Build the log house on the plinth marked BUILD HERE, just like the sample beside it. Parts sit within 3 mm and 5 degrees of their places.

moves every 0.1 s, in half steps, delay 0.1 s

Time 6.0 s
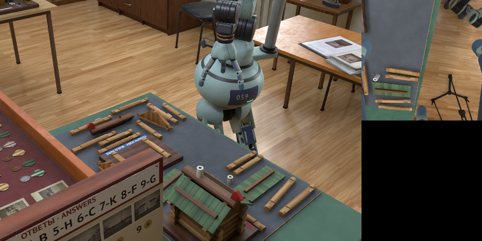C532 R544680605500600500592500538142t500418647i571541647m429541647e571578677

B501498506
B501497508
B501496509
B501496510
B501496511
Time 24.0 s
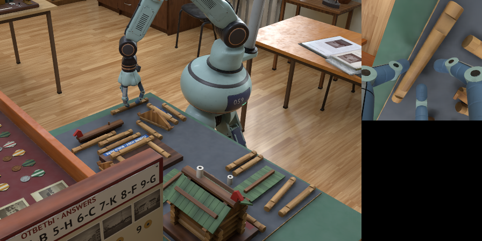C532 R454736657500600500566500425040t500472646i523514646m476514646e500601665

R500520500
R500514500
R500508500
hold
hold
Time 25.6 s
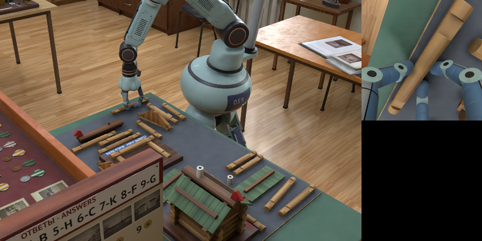C532 R454740657500600500566500425022t500479646i515510645m485510644e498603664

R503490495t500511496i493494497m506494497
R504468484i497494499m502494499
R509448462m500494500
R519436433502498501500
R525434409t500511495i499492498m500492499
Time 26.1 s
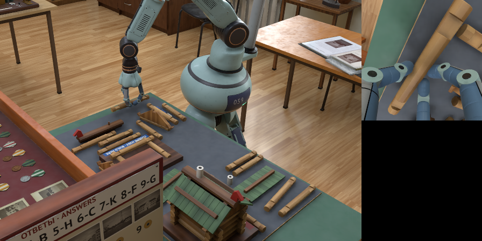C532 R456729649500600501566501425019t500479647i511510644m488510644e507598661

R529444397i495494497m504494497
R530456391500500500500
R530466387502500501500
R531474385
R532482383
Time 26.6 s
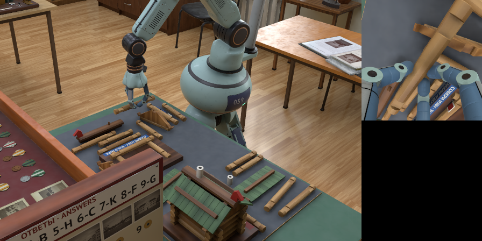C532 R464718619498600503566503425018t500479647i511510644m489510644e519596650

R533490381500498500500
R533496381
R533502381499500502500
R532510383499500502500
R531518385t500510496i497493497
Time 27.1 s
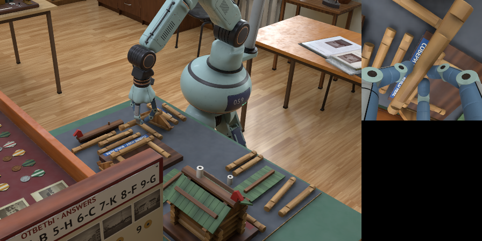C532 R473717586497600504567505426018t500479647i510510644m489510644e523605635

R531528385500500500500
R528538390
R525546400499498502500
R520548422499498502500
R513542450
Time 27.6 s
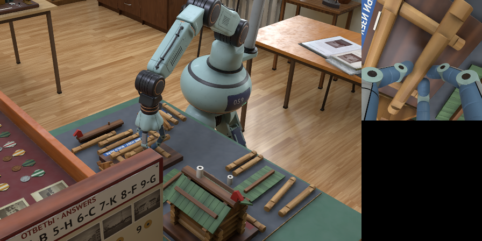C532 R481728558496600506567507426018t500479647i510510644m489510644e524625620

R506530476
R502514492
hold
hold
hold
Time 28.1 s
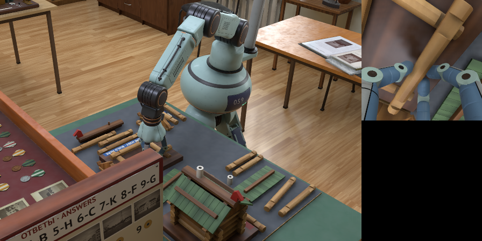C532 R482732555496600505567506426018t500479647i510510644m489510644e524630618

hold
R499502502
R497504501
R497506501502498501500
R499508502
R502510501500500500500
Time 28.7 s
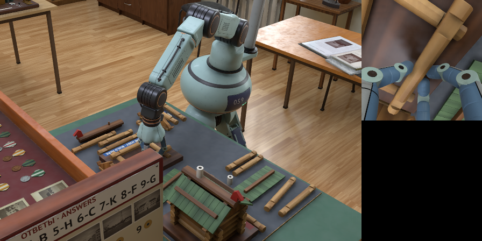C532 R481733555496600505568507427018t500479647i510510644m489510644e524630617

R500510500
R500508500
R500506500
R500504500
hold
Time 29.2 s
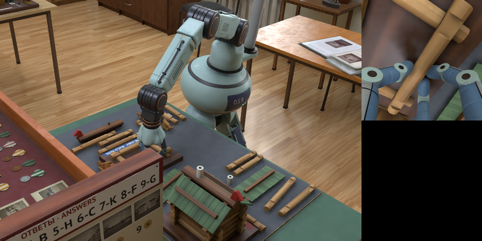C532 R481735555496600505568507427017t500479647i510510644m489510643e523631617

hold
Ri497494497
Rt500507497i501497499m499497499
Rt500499499i508501502m492501502
Rt500494500i513504503m488504503
Rt500494500i513504503m487504503
R500502500t500495500i510503502m491503502
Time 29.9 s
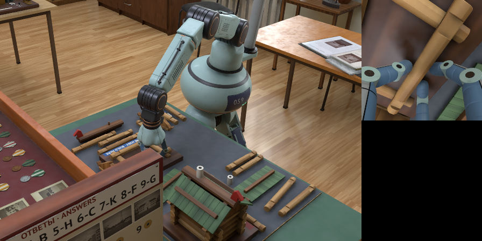C532 R481735555496600505568506427034t500474647i521513646m479513646e523631617

Rt500498500i504501501m496501501
hold
R500498500
R500480500
R503460499
R521458503499500497500
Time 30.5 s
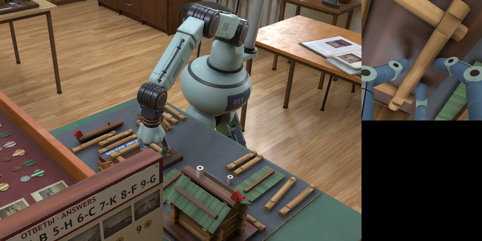C532 R482730555496600505568506427040t500472647i524514647m476514647e524629618

R547468505496500495500i499500500m501500500
R583480507490500492500
R612492509490500490500
R624500511488502489500
R626504512487502486500
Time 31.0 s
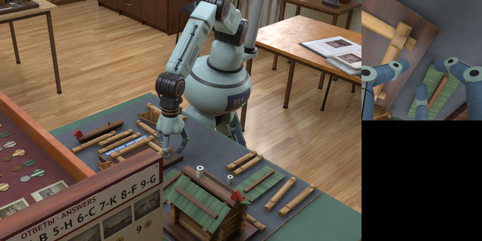C532 R506726557503600496567495426039t500472647i524514647m476514647e536614622

R626506512487500486500
R626508512487500486500
R627510510487500486500
R624512511488500489500
R621512512488502489500
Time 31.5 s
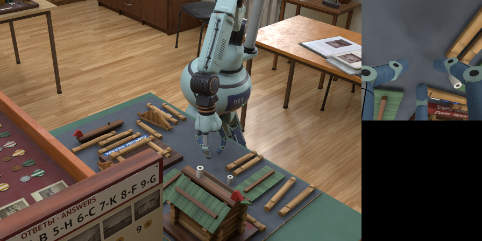C532 R541729560514598484566478428039t500472647i524514647m476514647e551604626

R609514509491502488500
R583518507493500492500
R553518504496500495500
R524510502497500496500
R506502501
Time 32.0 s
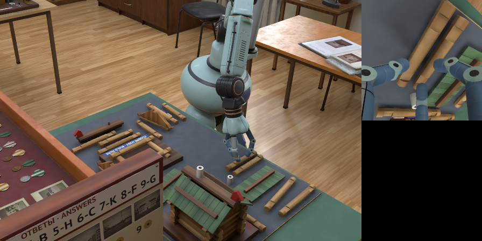C532 R561732561520595478563470429039t500472647i524514647m476514647e559604626

R500500500
hold
R500502500t500501500i498499500m501499500
R499508502t500504499i494497498m506497498
R499516502t500501500i499499500m501499500
R499522502t500501500
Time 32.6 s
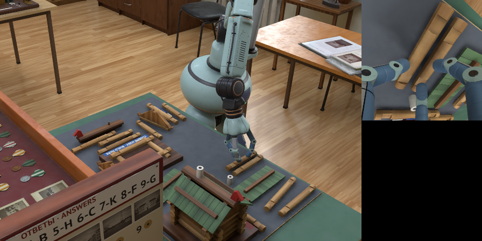C532 R561734561520595478563470429033t500474646i521512646m479512646e559605625

R500522500
R500516500i501501500
R500512500
R500508500
R500504500
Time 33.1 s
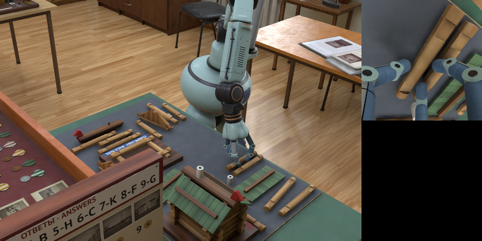C532 R561738562520595478563470429035t500474646i522513647m478512647e559607623

hold
hold
Rt500504501i496497500m505498500
hold
Rt500504500i496497500m505497500
R501502498t500501500i499499500m501499500
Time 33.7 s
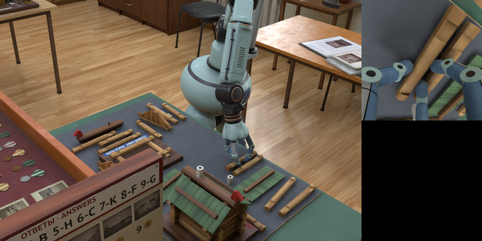C532 R561738562520595478563470429027t500478647i519511647m482511647e559607623

Rt500504498i495497498m504497498
Rt500507497i492495496m508495496
hold
R500502500t500507498i494496497m506495497
hold
R500502500
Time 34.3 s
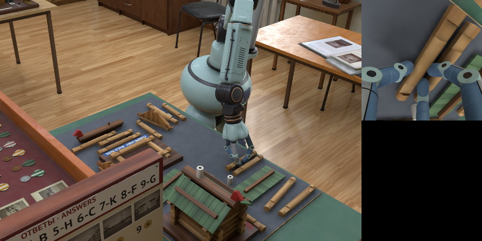C532 R561739562520595478563470429020t500479646i513510645m487510645e559607623

hold
R501504498
R492494498500502500500
R476476498502510501500
R447462496504524500500
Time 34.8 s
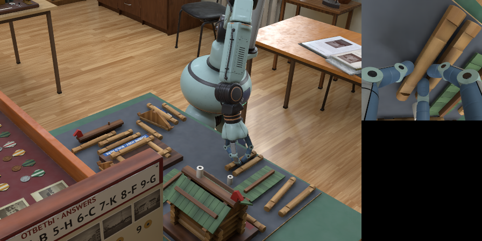C532 R558736561519596478561471427018t500479647i512510644m488510645e558606624

R412458495506540501500
R387462493508550502500
R377470492508554502500
R377478492507556504500
R376482494504556505500
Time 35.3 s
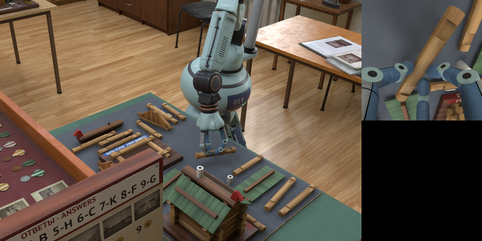C532 R528727559507597478522477405018t500479647i512510644m488510645e547603628

R379484493503556504500
R377486492502556505500
R376490494500556504500
R374492493497556505500
R374494493495556504500
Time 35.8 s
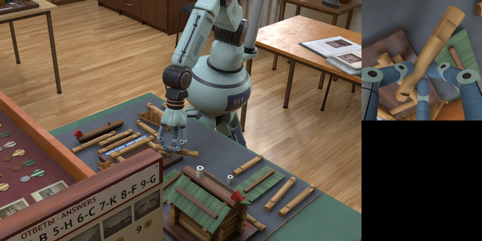C532 R494724558492597479472477407018t500479647i512510644m488510645e534608628

R374498493494556506500
R380504494493552505500
R383510493493548505500
R403516495493540505500
R434520496494528503500
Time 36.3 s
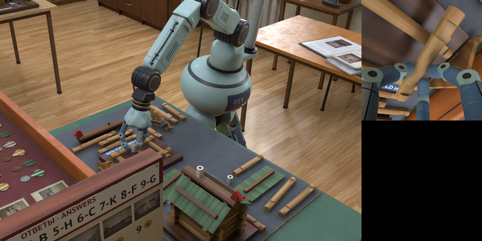C532 R461725556479596480434471431018t500479647i512510644m488510645e520619626

R465516497496514503500
R487508500
R498502499
hold
hold
hold
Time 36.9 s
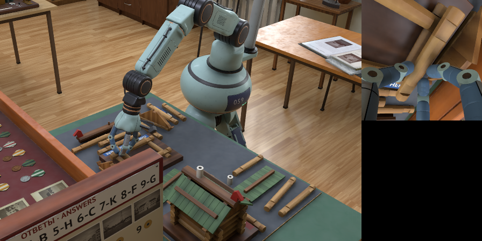C532 R456727556477595480430469436018t500479647i512510644m488510645e517622625

R500500500498500499500
R499502502498498495500
R496502503499496490500
R497504501498496492500
R500504500
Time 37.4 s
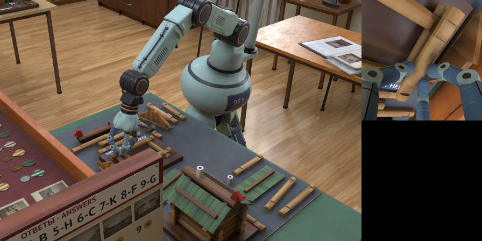C532 R456728556482596478430472435018t500479647i512510644m488510645e515623626

R500506500
R500510500
R500510500
R500508500
R502506501
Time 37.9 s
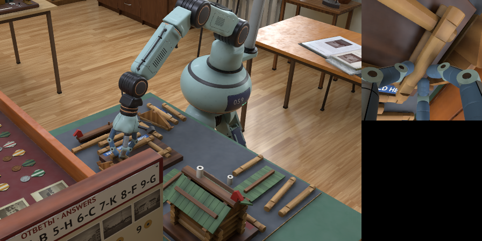C532 R456730556482596478430472434018t500479647i512510644m488510645e515624625

R500506500
hold
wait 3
Rt500503498i502498500m499498499
Rt500498499i508502502m492502501
Rt500494500i512504502m488504502
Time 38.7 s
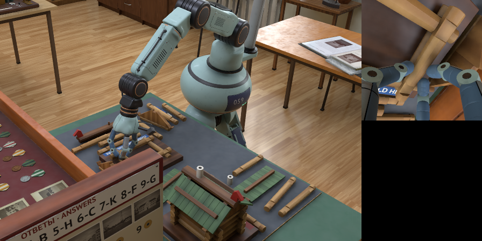C532 R456731556482596478430472434021t500478646i513510644m487510644e515624625

Rt500494500i512504502m488504502
hold
Ri503501501m497501501
hold
R500498500
R500480500i499500500
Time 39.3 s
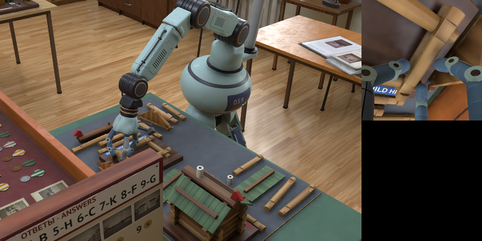C532 R456731556482596478430472434040t500472646i525514647m475514647e515624625

R504464500
R518462501502494501500
R537468500506484501500
R571482500510472503500
R601494498514460503500
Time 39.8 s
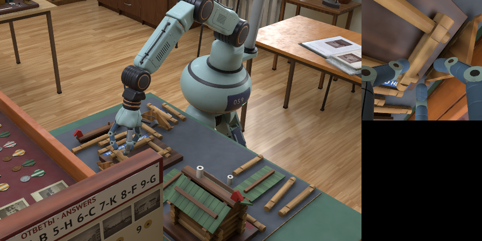C532 R462723556483596479436473428040t500472646i524514647m475514647e521617627

R616500500514454503500
R621506500514452503500
R621508500515450501500
R619510499513450500500
R619510499513452500500
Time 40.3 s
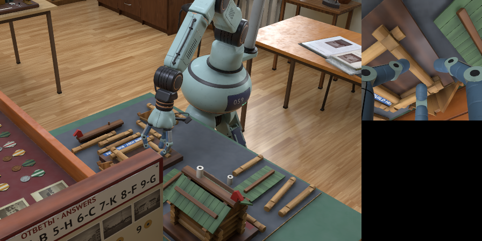C532 R495724556488598485476483405040t500472646i524514647m476514647e537609625

R619510499514454499500
R619512499513452498500
R621512500511450497500
R621512500511452497500
R620514502511454497500
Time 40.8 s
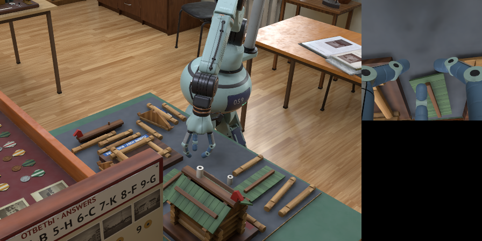C532 R528727556494600493521494402040t500472646i524514647m476514647e553608623

R618514501509454496500
R618512501507454495500
R614514501507456495500
R600516500506462497500
R575518500505472496500
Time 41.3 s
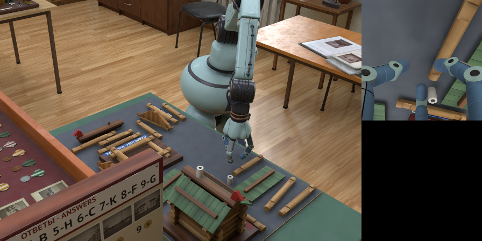C532 R560731557498600499560500420040t500472646i524514647m476514647e566610621

R550516500502482496500
R523508499501492498500
hold
hold
hold
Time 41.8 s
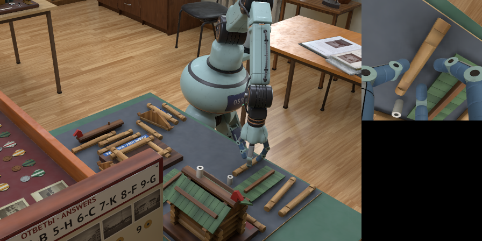C532 R569733557500600501569501427040t500472646i524514647m476514647e569612620

R498510499
R498520499
R498524499
R500522500
R500518500
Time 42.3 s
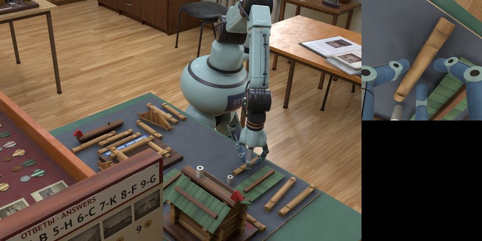C532 R569738557500600501569501427040t500472646i524514647m476514647e569615618

R500512500
R500506500
R500504500
hold
hold
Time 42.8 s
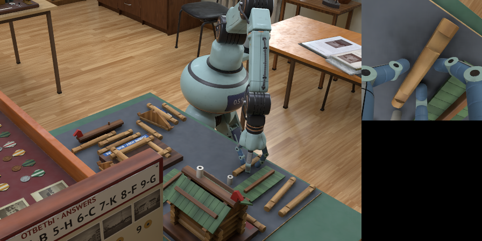C532 R569740557500600501569501427040t500472646i524514647m476514647e569616617

Rt500504500i495497500m505498500
hold
Rt500504501i495497500m505497500
Rt500504501i496498500m505497500
Rt500505500
Rt500503498i495497498m505497498
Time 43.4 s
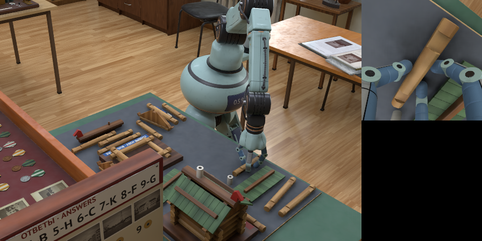C532 R569740557500600501569501427028t500477647i519511647m481511647e569616618

Rt500506496i491494495m509495495
Rt500508496i489492494m511493494
R497496501500502500500t500509496i492493495m508494495
R486482504500508500500t500511496i495494498m504494498
R467466507500518500500i499494498m500494499
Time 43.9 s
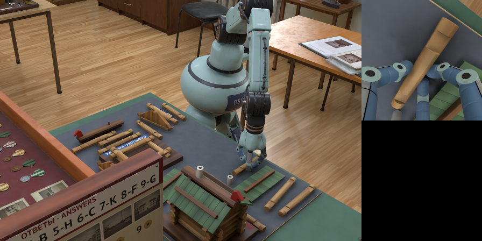C532 R568739557500600501568501426017t500478646i510509643m490509643e569615618

R432458515501536498500i499493499
R402458522501554498500i500492498m500493499
R388466525503562499500
R384472525503564499500
R380478528503566499500i500492499m499492499
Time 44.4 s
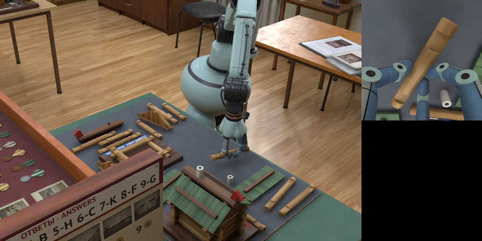C532 R545729562501600501529501404017t500477647i511508644m489509644e556607624

R380482528503564499500
R380486528504564502500i501492499m498492499
R378490527504566502500t500511495i495495496m505495496
R381494526504564500500
R380498528504562500500
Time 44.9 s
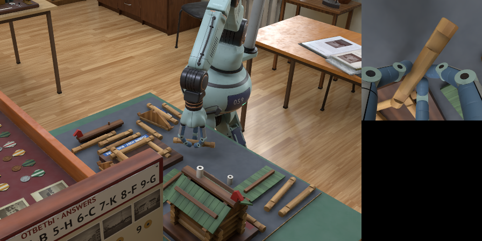C532 R512725570503600503468503405017t500477647i510508644m489508644e539607627

R383506527504558502500
R395512525504552502500t500510496i498494498m502494498
R421518519502540501500
R451522510501524503500
R477514504501510503500i499493499m501494499
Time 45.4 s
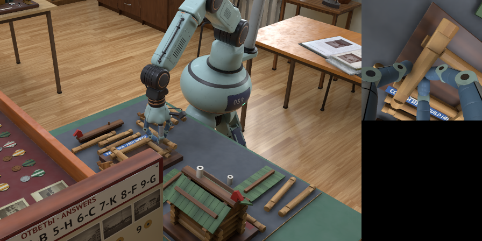C532 R485728576505600504428506431015t500478646i508509643m491509643e524613628

R495504502
hold
hold
hold
R500504500501500498500
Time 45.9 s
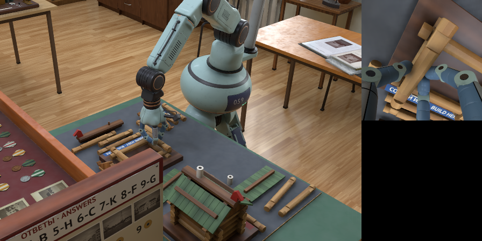C532 R484729576504600504426505432015t500477646i508509644m491509643e524613628

R500510500i499492498m500493499
R498512499499500497500
R498510499
R500510500
R500508500
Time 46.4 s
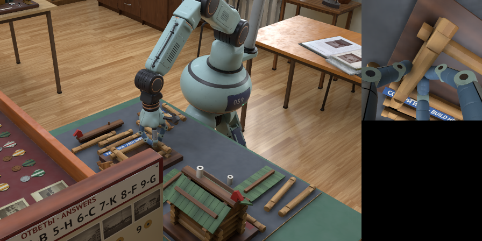C532 R484732576506600504426507433015t500477647i508508643m491508643e523615627

R500506500
R500506500t500511495i500493498
hold
hold
R500502500t500510496i499496499m500496499
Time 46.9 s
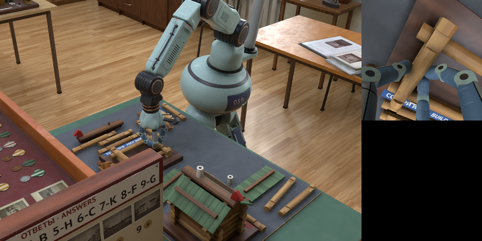C532 R484733576505600504427507432016t500476647i509508644m491508643e522616626

Rt500504499i500497500m500498500
Rt500499500i501500500m499500500
Rt500497500i503501500m497501500
Rt500496500i504502500m495502500
Rt500494500i512505502m488505502
Rt500496500i513505503m488505503
Rt500500499
R500498500
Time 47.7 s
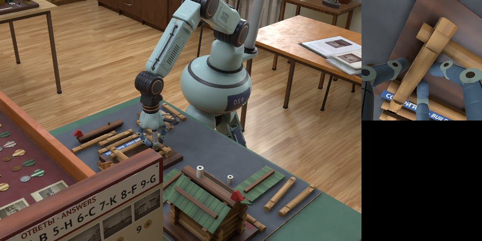C532 R484733576505600504427507432036t500470647i520513646m480513645e522616626

R500480500t500502500m498500501
R499460497i501500500
R488454484498500504500m499500500
R473458470496500507500
R451468444492500511500
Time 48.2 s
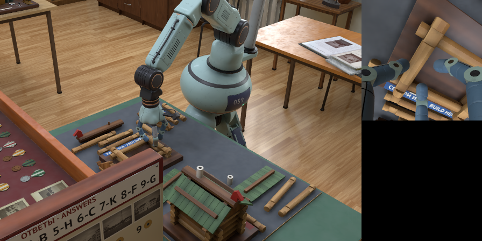C532 R482725574504600503426504432039t500472647i523514646m477514647e523613628

R430478419488500514500
R421486407484500516500
R420490404483500518500
R421494407483498518500
R425500411485500519500
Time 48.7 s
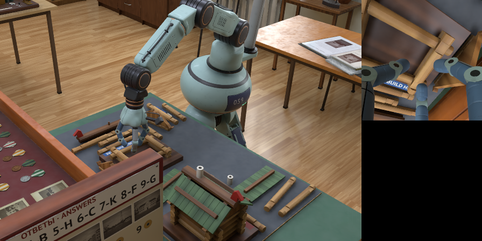C532 R462719550490599491427486433039t500472647i524514646m476514646e515631622

R443510433488500514500
R463518455491500509500
R480512478
R493504492
hold
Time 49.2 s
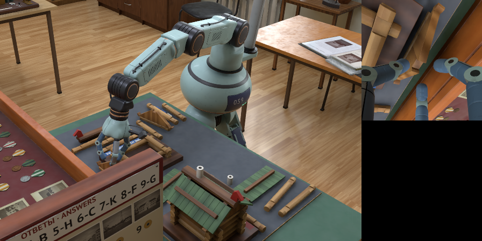C532 R450722537482597484429475434039t500472647i524514646m476514646e510648618

hold
R498514499499500502500t500502500i498499500m502499500
R498526499t500503499i497498499m503498499
R500530500t500502500i499499500m501499500
R500528500t500503499i496497499m504498499
